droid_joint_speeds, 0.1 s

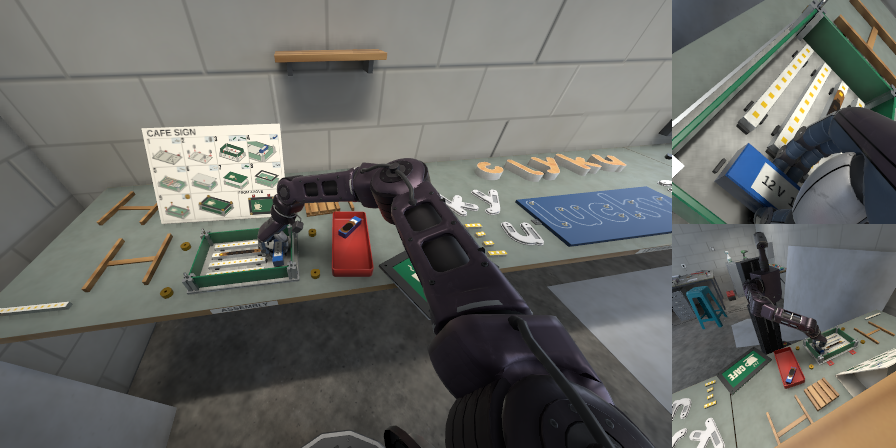R joints 93 28 -116 66 124 -47 -48, 588 -101 854, -4 -16 -99, 33 93 -16, 23, tips 13 23 104, 20 58 105, 5 58 104, -8 35 48, -18 36 43. Torso joints 622. Base. Head -28 42. Camera 126 -41 1350, 66 -35 -67, -47 -89 0

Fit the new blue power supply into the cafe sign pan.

[-0.01, 0.02, -0.01, 0.05, -0.03, 0.04, 0.02, 0.90, -0.012, 0.001, 0.001, 0.000, 0.000, 0.000, 0.000, 0.000, 0.000, 0.001, 0.017, -0.018, 0.000, 0.000, 0.000, 0.000, 0.000, 0.000, 0.00, 0.00, 0.00]
